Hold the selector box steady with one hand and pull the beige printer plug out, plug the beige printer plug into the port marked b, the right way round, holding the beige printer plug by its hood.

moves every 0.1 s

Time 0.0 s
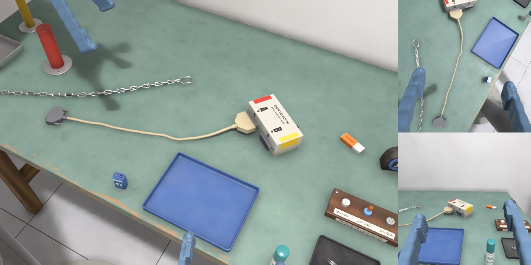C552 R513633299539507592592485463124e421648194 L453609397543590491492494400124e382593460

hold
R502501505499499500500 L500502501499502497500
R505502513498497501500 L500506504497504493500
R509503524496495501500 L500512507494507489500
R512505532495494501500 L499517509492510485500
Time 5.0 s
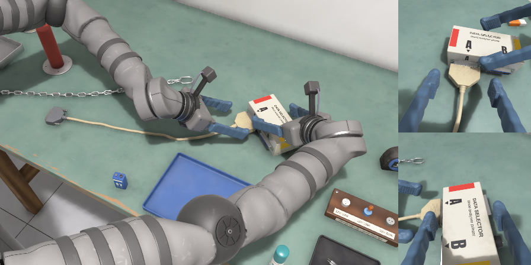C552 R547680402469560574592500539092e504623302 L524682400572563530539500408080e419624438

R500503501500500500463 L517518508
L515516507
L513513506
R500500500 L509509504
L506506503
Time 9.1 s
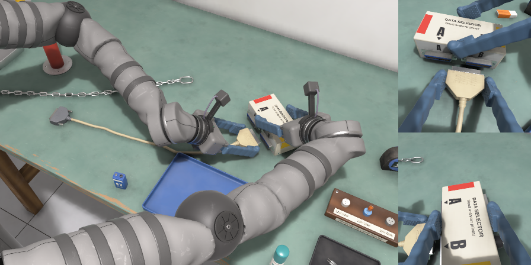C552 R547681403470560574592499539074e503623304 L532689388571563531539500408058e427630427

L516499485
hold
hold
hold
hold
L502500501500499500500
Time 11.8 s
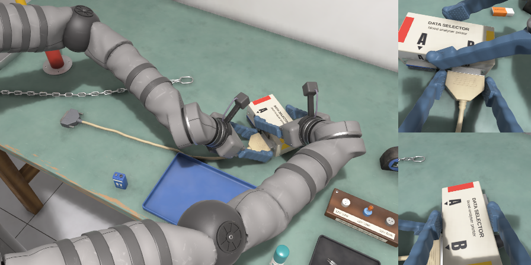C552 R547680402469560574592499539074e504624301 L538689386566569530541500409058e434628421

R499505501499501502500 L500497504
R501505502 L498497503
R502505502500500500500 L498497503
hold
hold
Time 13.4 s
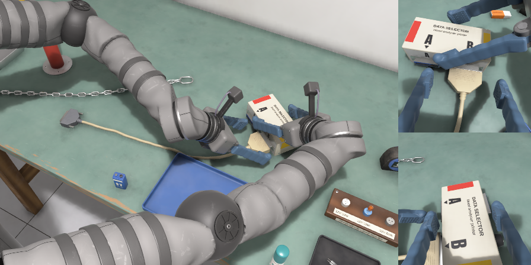C552 R547681402469560574592500539099e503623304 L533682384567568529541500409100e432627424

R501489499 L472456486
R502478496 L472455486
R505468489 L475460488
R507461482 L480468491
R510459475e515497466 L487481495
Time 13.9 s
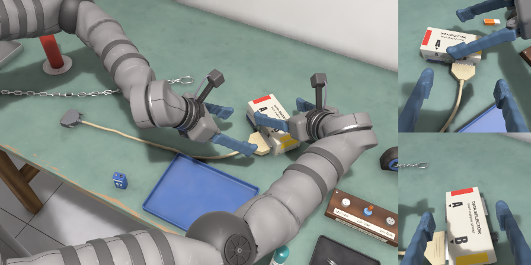C552 R548672400469561573592500539100e507623296 L523667380567568529540499408100e430621429

R512460472 L494491497
R511466474
R509473480 L500499499
R505483488
R502491494
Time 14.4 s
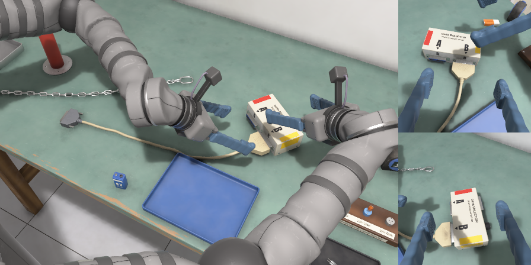C552 R552659390469560574592500539100e511620285 L522665379567568529541500409100e431621429

hold
hold
hold
hold
hold
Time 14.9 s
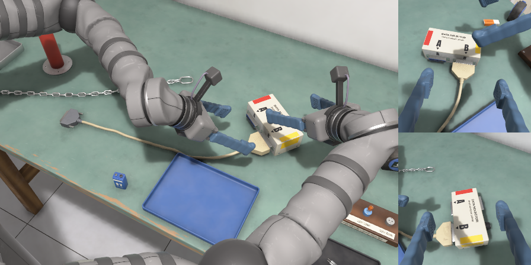C552 R552658390469560574592500539100e512620284 L522665379567568529541500409100e431621429

hold
hold
hold
hold
hold
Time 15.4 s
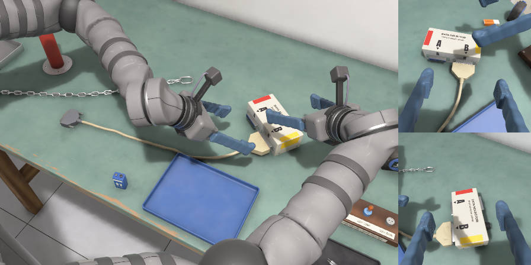C552 R552658390469560574592500539100e512620284 L522665379567568529541500409100e431621429

done
